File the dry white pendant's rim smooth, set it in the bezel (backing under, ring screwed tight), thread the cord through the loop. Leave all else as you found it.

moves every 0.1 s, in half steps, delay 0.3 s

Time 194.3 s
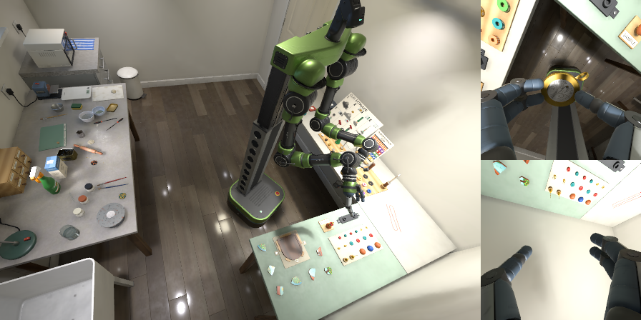C553 R670718353552571452568500573090t500446645i512553647m488553647e594730432 L705761429500600500431500428042t500528627i512469632m488469631e665729511

B563524430
B562524430
B560524432
B558523435
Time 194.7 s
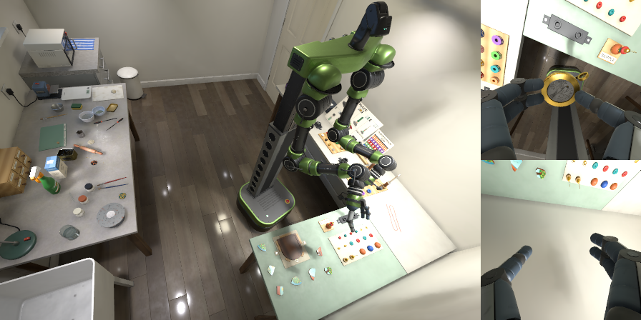C553 R666718332541571442581500558090t500446645i512553647m488553647e607730425 L716761401500600500418500442042t500528627i512469632m488469631e691729489

B554521439
B550519444
B544518450
B537516457
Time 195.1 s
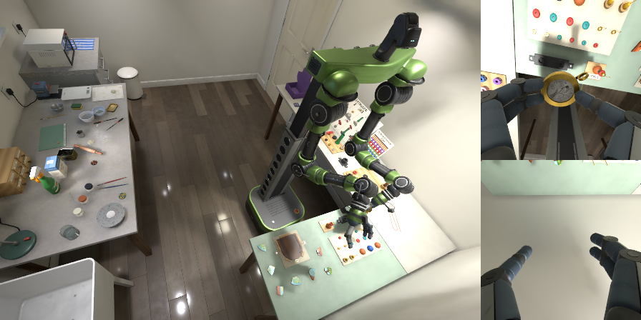C553 R659718313529571436591500542090t500446645i512553647m488553647e618730416 L720761371500600500409500459042t500528627i512469632m488469631e713730462

B530513465
B523510474
B515507483
B507503492
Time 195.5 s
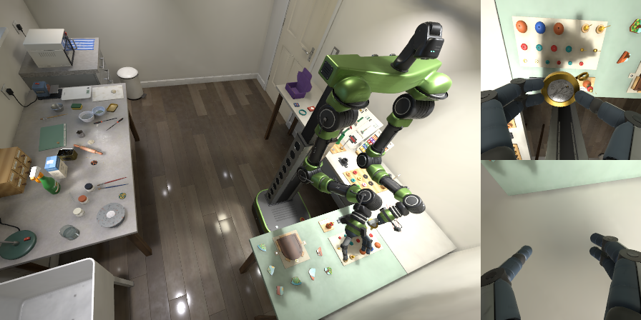C553 R651719300520571432596500529090t500446645i512553647m488553647e625730408 L720761349500600500404500472042t500528627i512469632m488469631e726730439

hold
hold
hold
hold
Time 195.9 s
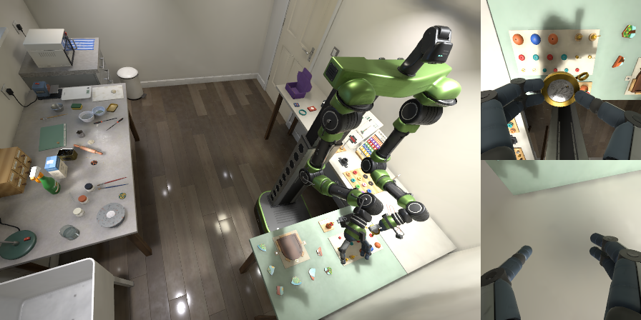C553 R648719297517571431597500525090t500446645i512553647m488553647e627730405 L719761342500600500403500476042t500528627i512469632m488469631e730730430

hold
hold
hold
hold
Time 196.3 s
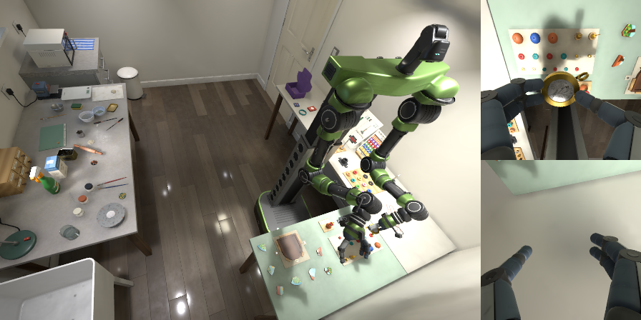C553 R647718297517571431597500525090t500446645i512553647m488553647e627730404 L718760343500600500403500476042t500528627i512469632m488469631e730730430

hold
R534522525496486509500 L530512507501476498500
R572546544490470517500 L562528511502450497500
R603566562486458525500 L591542516504428498500
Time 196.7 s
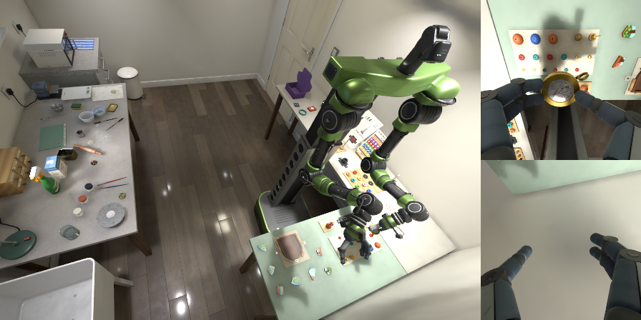C553 R648718297517571431597500525090t500446645i512553647m488553647e627730404 L719761343500600500403500476042t500528627i512469632m488469631e730730430

R614570571484454528500 L601546518502422497500
R616572575484454528500 L604546521501420498500
R615574574484452528500 L606548519501420498500
R614574571484452528500 L607550518500418497500
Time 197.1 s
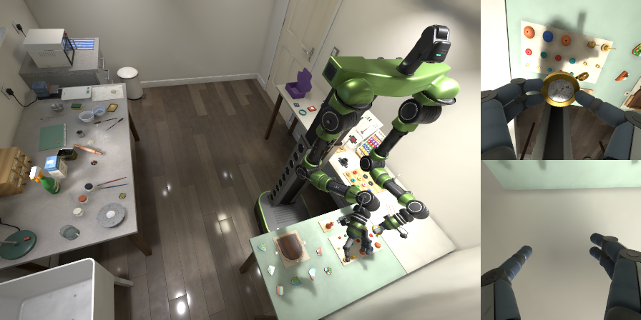C553 R658725303521569431592511539090t500446645i512553647m488553647e625730412 L728765344500600502412501452042t500528627i512469632m488469631e730730434

R613574570484452528500 L610550517500418497500
R614574571484452528500 L611552518498418496500
R613574572484452528500 L614552521495420496500
R613572572486452529500 L618554523495420496500
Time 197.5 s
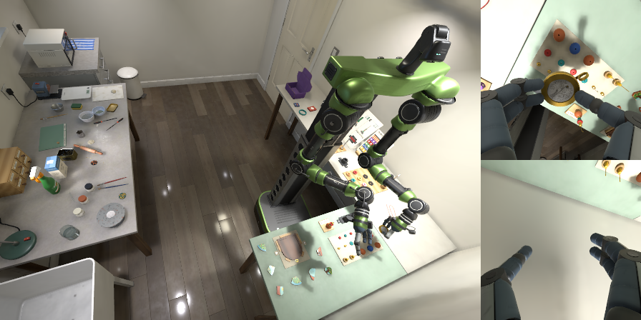C553 R677737315528567431576529558090t500446645i512553647m488553647e617730421 L745773347500600503442502419042t500528627i512469632m488469631e730730440

R613572572487452528500 L622556524494420495500
R614572571487452528500 L626558522491420496500
R614572571485452526500 L628560523489422494500t500483492i500516493
R614572571484452528500 L628566523488424493500
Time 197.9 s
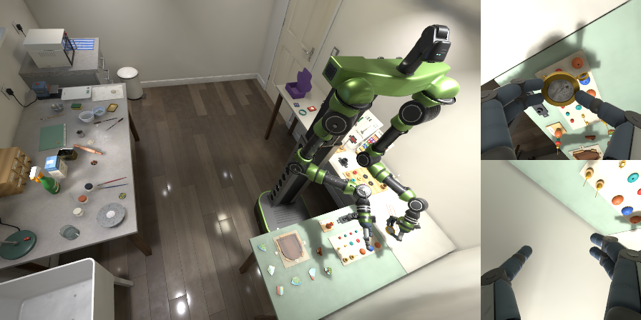C553 R696749326534566433552545572090t500446645i512553647m488553647e614730422 L763782350499600502483501401042t500528627i512469632m488469631e729730444

R614572571484452528500 L623572522488428493500
R614572571486452529500 L604588518494440495500
R614572571487452528500 L580598513500454500500
R613572570487452528500 L550590507506472505500
